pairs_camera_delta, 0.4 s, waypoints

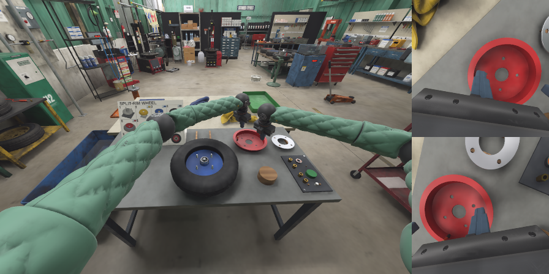R 354 6 859, 20 65 73, 60 51 -62, 0. L 254 -78 960, 21 65 73, 60 50 -62, 0. Base. Camera 1425, 0 -77 -63

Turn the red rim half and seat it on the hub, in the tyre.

R: position x=-1 y=+6 z=+5 grip=+1 | L: position x=+0 y=+7 z=+4
